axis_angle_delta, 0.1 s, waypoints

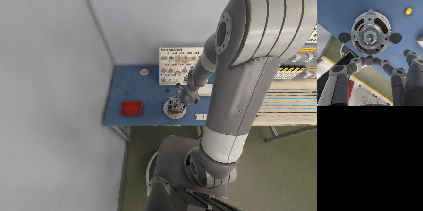R 417 85 139, -4 4 -100, 78 -62 -6, 20, tips 0 -24 176, 30 99 173, 0 19 177, -30 100 174. Base. Camera 3 170 873, 46 10 -88, 21 -98 0

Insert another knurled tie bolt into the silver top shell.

position: 0.1 0.0 0.0; rotation: 0.11 0.11 -0.99 25.8; gripper: 0.5; thumb: 0.0 0.8 -0.2; index: 0.0 0.0 0.0; middle: 0.0 -0.4 -0.1; ring: 0.0 -0.1 0.0
base: 0.0 0.0 0.0
